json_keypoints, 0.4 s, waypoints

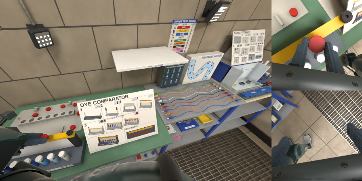R 200 -369 864, 33 1 -94, -2 -100 -1, 110. L 192 467 1005, 52 -15 -84, -28 -96 0, 31. Base. Head 15 40. Camera 111 22 1437, 74 20 -64, 26 -97 0
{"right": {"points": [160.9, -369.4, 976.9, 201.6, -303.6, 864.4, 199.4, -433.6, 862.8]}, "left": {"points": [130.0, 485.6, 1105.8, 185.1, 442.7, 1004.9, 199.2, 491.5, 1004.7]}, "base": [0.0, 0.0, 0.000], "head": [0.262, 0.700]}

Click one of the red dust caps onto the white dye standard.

{"right": {"points": [161.2, -369.2, 976.9, 201.9, -303.5, 864.4, 199.7, -433.5, 862.8]}, "left": {"points": [126.1, 433.5, 1057.4, 178.9, 393.9, 956.7, 188.1, 411.7, 956.5]}, "base": [0.0, 0.1, 0.000]}
